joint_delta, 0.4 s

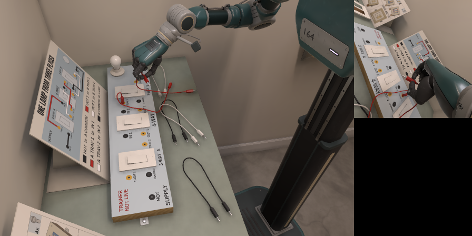R joints -27 38 21 125 45 -51 -17, 416 -330 195, 28 -12 -95, 91 35 23, 0, tips 18 35 106, 19 55 108, 7 45 63, -10 43 56, -22 42 51. Torso joints 898. Base. Camera 609 394 787, -28 -63 -72, -92 39 1

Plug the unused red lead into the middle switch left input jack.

R640496282416299585369499t501510495i502490494m500500500r500499500l500500500 B500500500
